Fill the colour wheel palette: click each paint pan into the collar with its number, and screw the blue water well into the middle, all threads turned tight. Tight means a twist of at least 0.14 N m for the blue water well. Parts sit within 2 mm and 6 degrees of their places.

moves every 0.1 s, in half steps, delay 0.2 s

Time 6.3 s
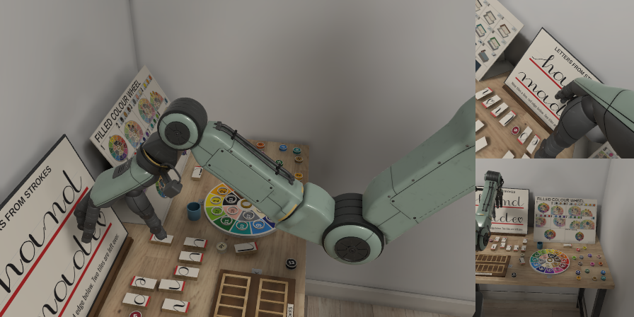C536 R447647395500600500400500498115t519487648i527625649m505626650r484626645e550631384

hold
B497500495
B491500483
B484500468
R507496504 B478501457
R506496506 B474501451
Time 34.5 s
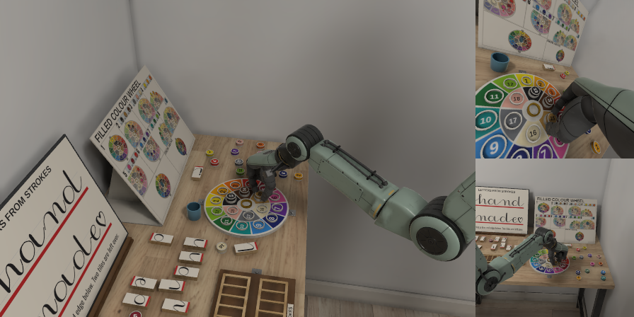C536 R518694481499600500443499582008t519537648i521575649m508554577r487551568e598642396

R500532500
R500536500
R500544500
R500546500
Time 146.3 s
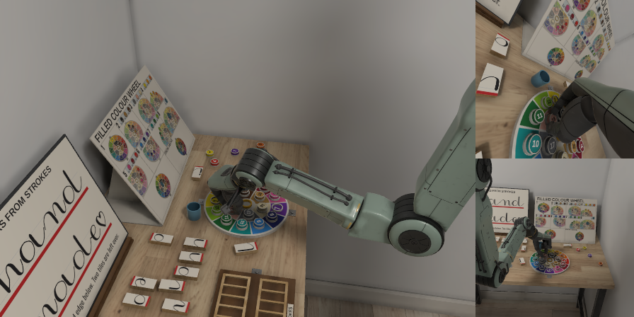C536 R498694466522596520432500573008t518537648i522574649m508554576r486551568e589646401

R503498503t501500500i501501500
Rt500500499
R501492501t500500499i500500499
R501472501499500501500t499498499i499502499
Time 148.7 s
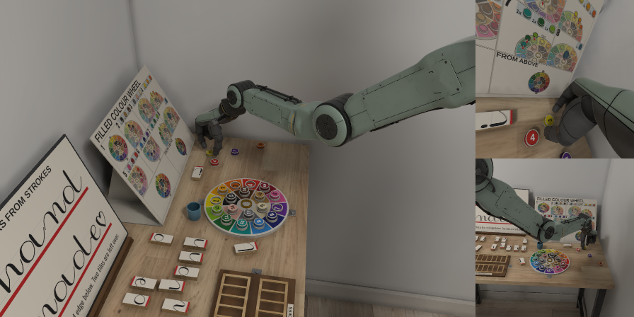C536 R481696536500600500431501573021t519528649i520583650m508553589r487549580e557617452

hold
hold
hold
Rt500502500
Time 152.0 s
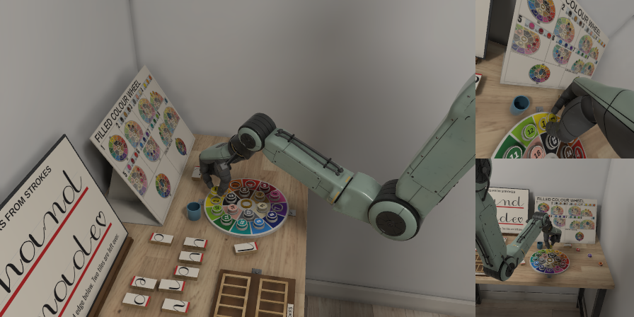C536 R487687477500600500432499573009t520537648i521577649m508553577r487551568e581644410

R500504500
R501502499
hold
hold
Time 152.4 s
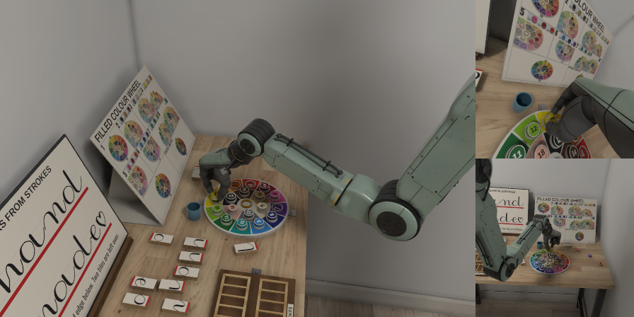C536 R487690477500600500432500573009t520537648i521577649m508553577r487551568e582644410

hold
R500504500
R501508499
R501510499
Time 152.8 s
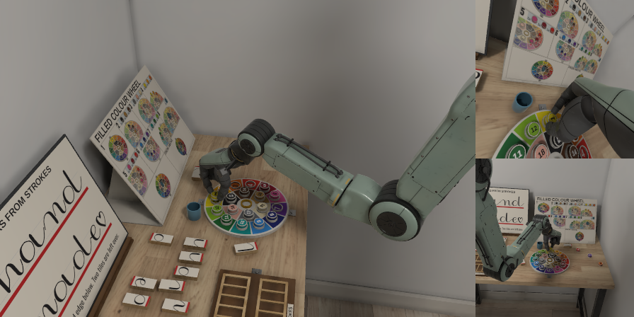C536 R487691477500600500432500573009t520537648i521577649m508553577r487551568e582644410

R500510500
R499508501
R500504500
hold
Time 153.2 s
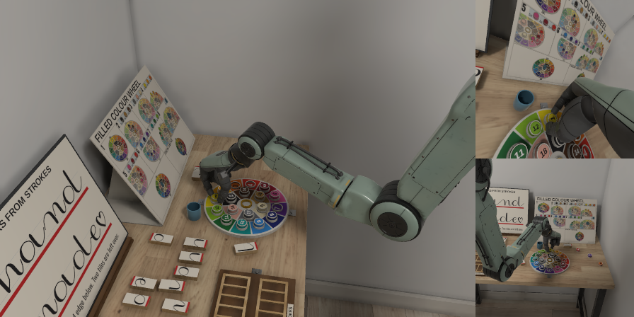C536 R487693477500600500432500573009t520537648i521577649m508553577r487551568e582644409

hold
R500504500t502515496i501486496
R500508500t504530489i504472490m500500501r500500501
R500510500t506543479i508459480
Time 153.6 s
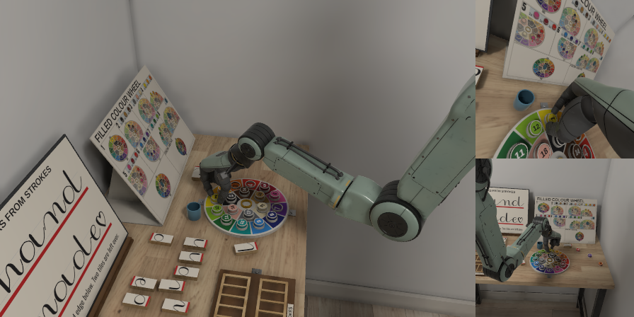C536 R487693477500600500432500573009t520537648i521577649m508553577r487551568e582644409

R500514500t506544478i508458479m500501500r500501500
R500518500
R501524501t506543479m500500499
R500530500i508458478m500500499r500500499
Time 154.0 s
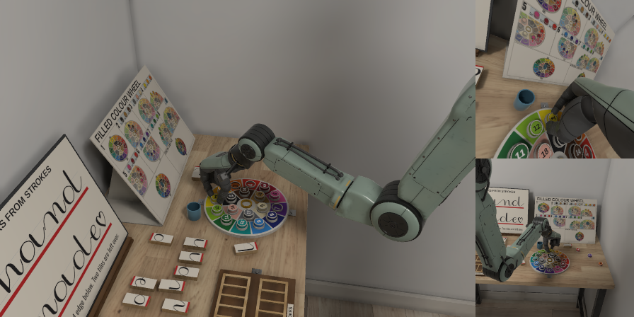C536 R487693477499600500432499573007t520539648i521576649m508554577r487551568e582644409

R500536500
R499542501
R501546501
R503534500
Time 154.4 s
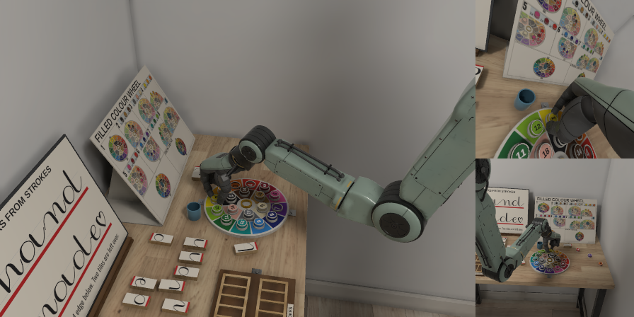C536 R487694477498600501432498573008t520538648i521575648m509554576r487552567e582644409

R503520500t506545478i508460480
R503506500
R503494500
R503492500
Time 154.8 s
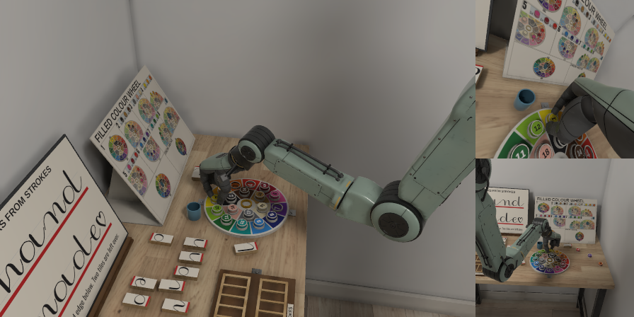C536 R487694477499600500432499573008t520537648i521574648m509554576r487552567e582644409

hold
hold
Rt502524492i503478492
R501498501t500499500i500499500
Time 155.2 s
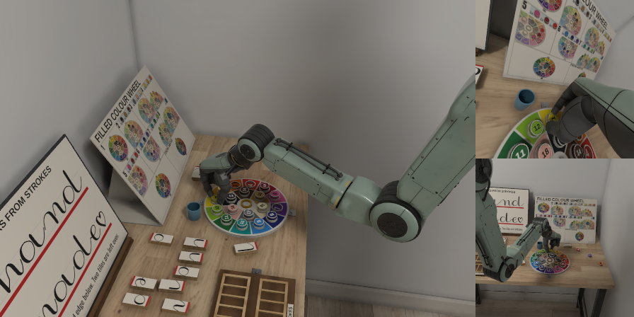C536 R487694477500600500432500573008t520538648i521575649m509554576r487552567e582644409

Ri501500500
Ri500501500
R501498501t500500499
R500494500t500499500i500500499
R500474500t500495500i500504500m500500501r500500501
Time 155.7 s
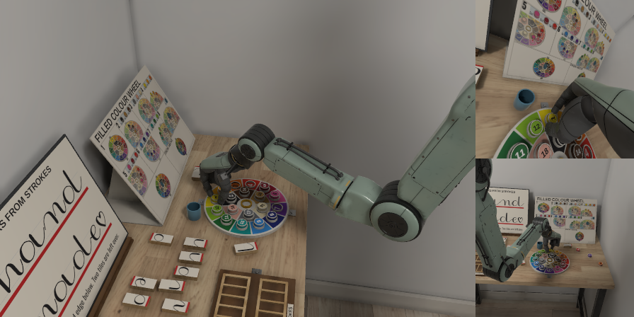C536 R487694477500600500432500573011t520536648i521578649m509554576r487552567e582644409

R504454504t500491500i499507500m500499506r500498505
R513446526501494499500t500494500i499507501m500498509r500497508
R525448553503486497500i499504501m500498509r500497508
R539466581503480494500i499500501m499500507r500499506
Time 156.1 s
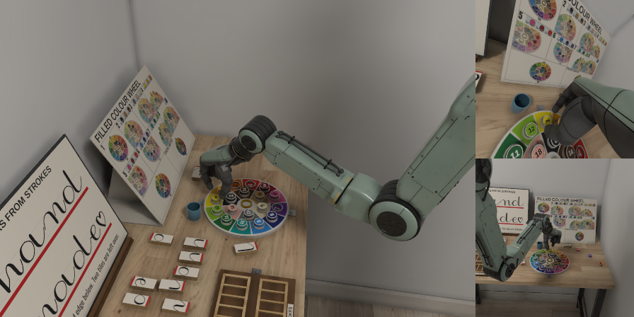C536 R488687478500600500431500573020t520529648i521583649m509553579r487550570e582644410

R550486601505474493500m499500505r500500504
R554494608506472495500i500498500r500500503
R554496608507472496500
R555498607507472496500m500501501
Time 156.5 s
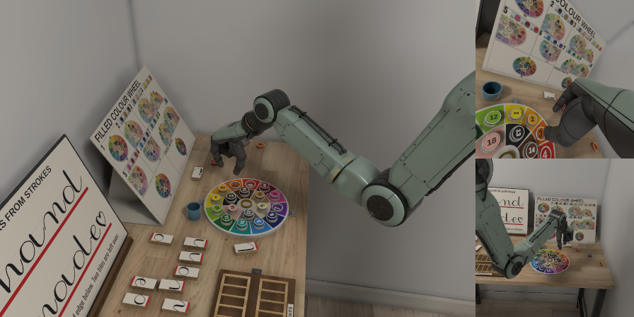C536 R499680500503600504418500558021t520528648i520585650m508552589r487548579e580641421

R555500607507472496500
R555500607509472498500
R554502605509472498500
R553504604509472498500
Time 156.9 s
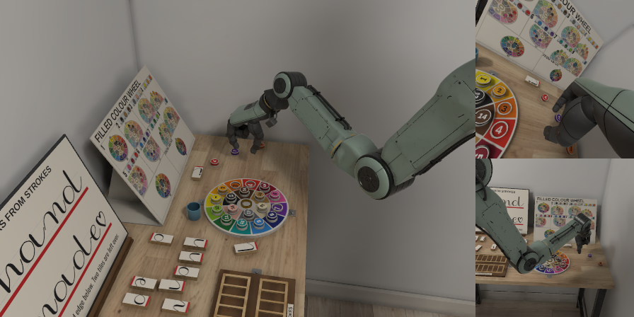C536 R511680524504599510408500538021t520528648i520584650m508552589r487548579e580636437

R551510600509472498500
R537538572506482497500
R521568540504492499500
R508570514
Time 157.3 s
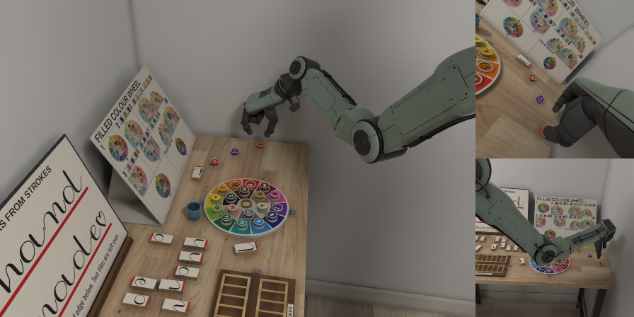C536 R521684545503599515402500520021t520528648i520584650m508552589r487548579e580626454

R501552501
R499530496
R497514497
R499504499500500500500
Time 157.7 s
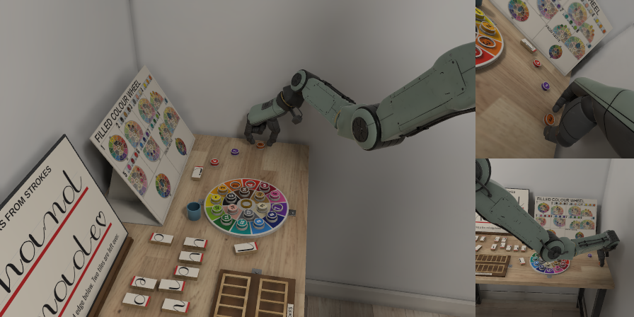C536 R522695547503599516402500519021t520528648i520584650m508553589r487548579e580623457

hold
hold
R499500501i500498500
Rt499503501i500495500
R499500501t500507501i501492500
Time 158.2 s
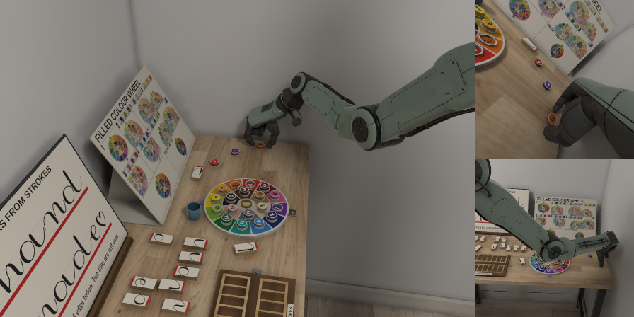C536 R522696546503599516402500519021t520528648i520584650m508553589r487548579e580624457

Rt500510500i501490500
Rt500505500i500495500
R500496500t500500499i500499500
R500478500t500504498i501495498m500500499r500500499
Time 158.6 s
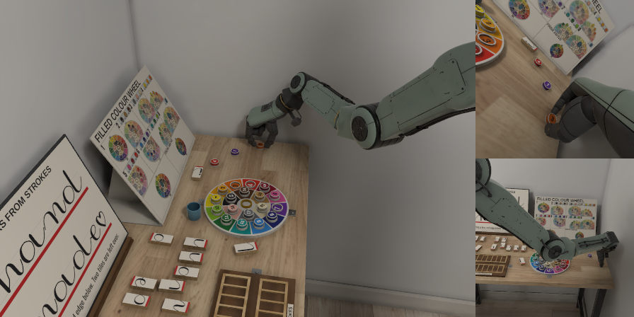C536 R522696547503599516402500519011t520535649i521576651m508553590r487548579e580623457

R497456494500502500500t501510497i502490497m500500496r500500497
R491444476500504500500t501513497i502488496r500500496
R485442457500506500500m500500496
R474454437500506500500m500500496r500500497
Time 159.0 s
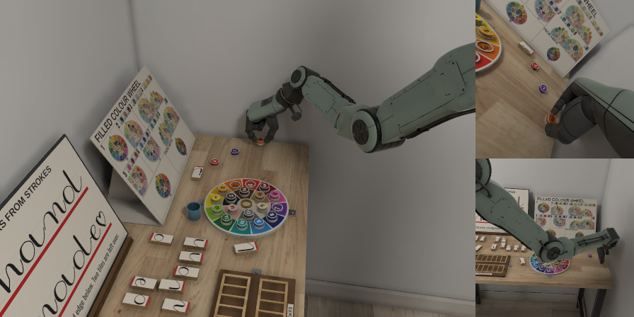C536 R521690546503599517402500520010t520535648i521575650m508553587r487548578e580624456

R463476409499506499500m500500496r500500497
R456494391499506499500m500500496r500500497
R454500385500508500500m500500496r500501497
R454500385500508500500r500501497
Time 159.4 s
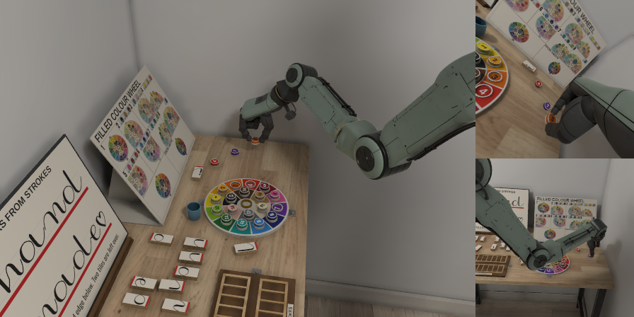C536 R514682526504599517403500525010t520535648i521575650m508553582r487548573e581635438

R455500386499506499500m500500497r500501497
R457508395497506500500m500500497r500501497
R463522409499506501500
R474532437m500501498r500501498
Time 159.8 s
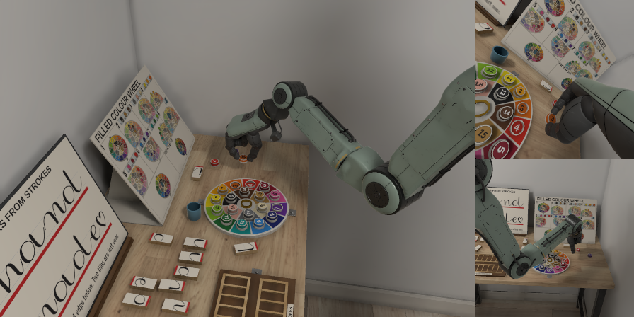C536 R505682505506598517405500530010t520535648i521575650m508553578r487549570e582641425

R488538470
R497534494
R500518503
R501508501
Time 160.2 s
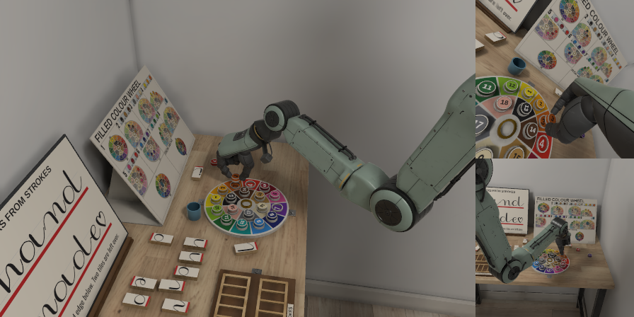C536 R501689493506598516405500532010t520535648i521575650m508554576r487551567e585643415

hold
hold
R500500500
hold
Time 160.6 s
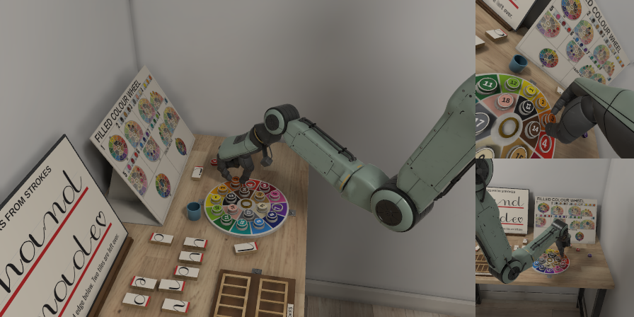C536 R501691493506599516405500532010t520535648i521575650m508554576r487551567e585643415

hold
hold
R499504499
R497508500
R499510501
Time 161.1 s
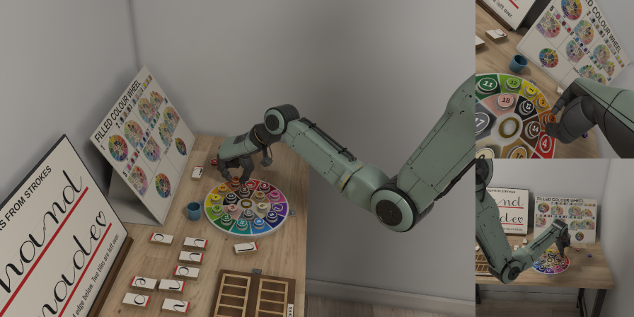C536 R501691493505599516405500532010t520535648i521575650m508554576r487551567e585643415

R500510500t502512497i501489497r500501500
R501508499
R500504500
R500502500
